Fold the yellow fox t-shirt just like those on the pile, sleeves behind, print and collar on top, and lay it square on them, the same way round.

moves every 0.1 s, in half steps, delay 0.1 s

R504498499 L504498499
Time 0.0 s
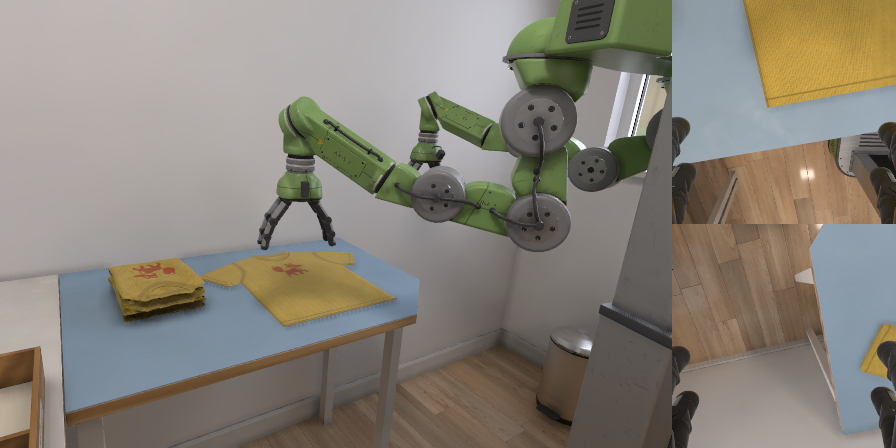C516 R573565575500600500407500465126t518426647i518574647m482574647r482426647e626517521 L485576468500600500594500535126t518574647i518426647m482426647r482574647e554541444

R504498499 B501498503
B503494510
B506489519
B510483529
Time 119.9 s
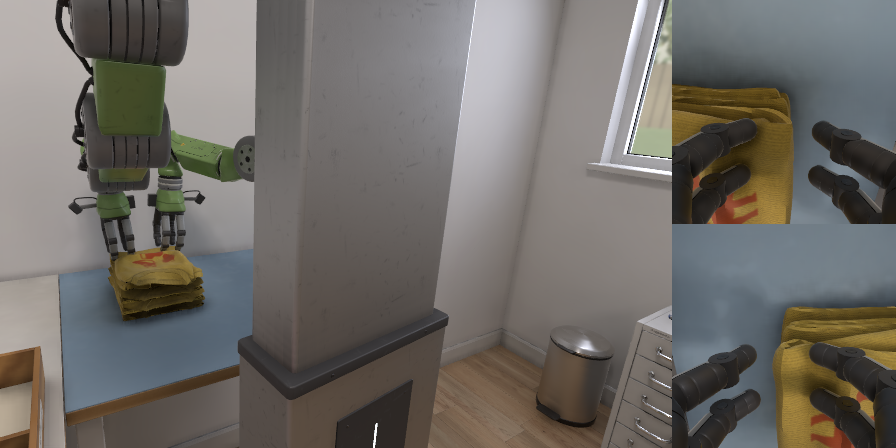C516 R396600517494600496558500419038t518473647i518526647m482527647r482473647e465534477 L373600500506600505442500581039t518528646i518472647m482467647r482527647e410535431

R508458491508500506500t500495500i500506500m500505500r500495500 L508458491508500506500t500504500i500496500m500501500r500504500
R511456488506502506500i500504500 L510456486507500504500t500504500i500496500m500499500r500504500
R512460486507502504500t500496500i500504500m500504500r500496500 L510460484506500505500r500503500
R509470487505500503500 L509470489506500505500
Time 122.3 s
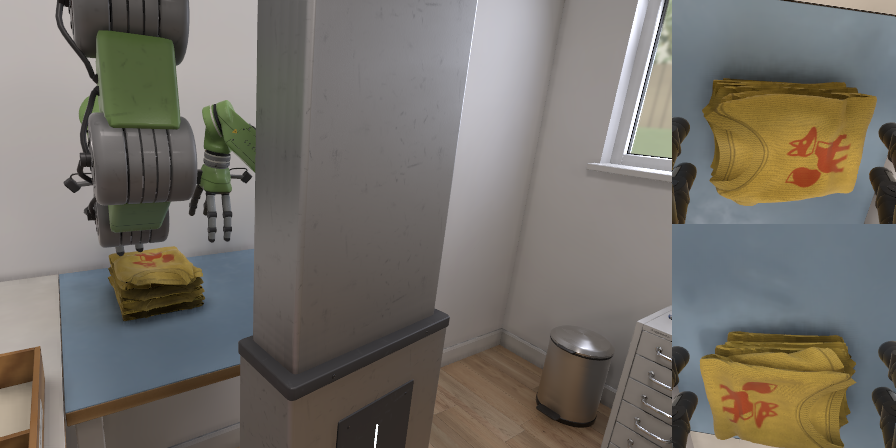C516 R430579498484598510556517419126t518426646i518574646m482574646r482426646e501547454 L390579471495598518441483579126t518574647i518425647m482426647r482574647e430548399

R562486469502500499500 L530484449502500501500
R559486467502500499500 L530484449
R560484469502500499500 L529486451500500500500
R558484470502500501500 L527486452501500502500
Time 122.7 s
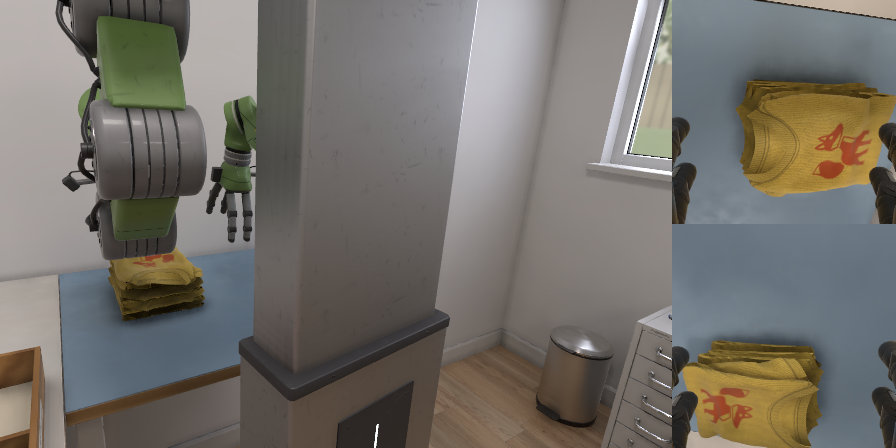C516 R443575491483598512556520420126t518426646i518574646m482574646r482426646e513548447 L396576460494598520441480579126t518574647i518426647m482426647r482574647e437548389

R556486470 L528484454502500501500
R554488471502500499500 L526486454
R552488472502500499500e550486466 L525486457501500502500
R551488474 L523488459
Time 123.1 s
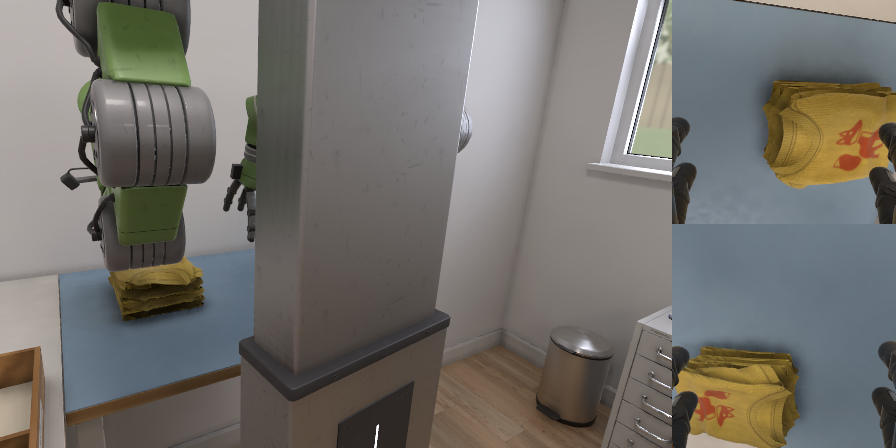C516 R455572485482597514556522420126t518426646i518574646m482574646r482426646e524547439 L402572450493597522442478578126t518574647i518426647m482426647r482574647e443548379

R547488475500500500500 L524490461500500500500
R543490476502500501500 L521490464502500499500
R538490480e533502477 L517490468
R535492483e526502482 L517492472501500502500
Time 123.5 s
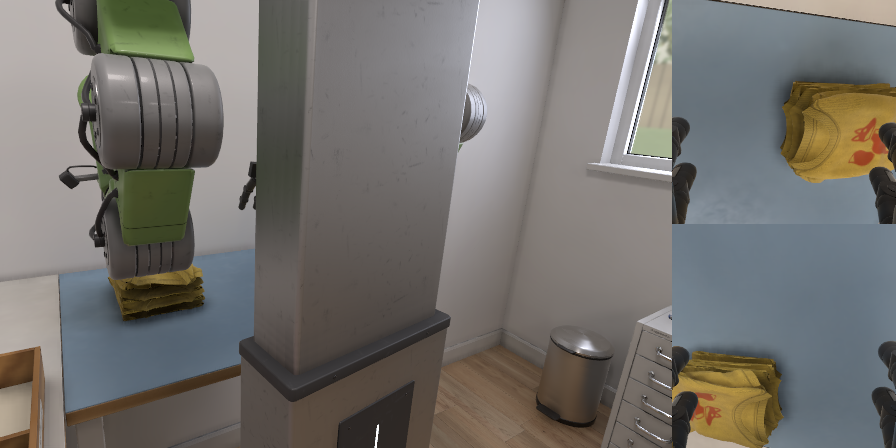C516 R465569480480597515556524420126t518426646i518574646m482574646r482426646e534544432 L406570442492597523442476578126t518574647i518426647m482426647r482574647e448547371

R529494485e520502483 L514492477
R516496491500500500500 L508496485e510488484
hold
L500500500
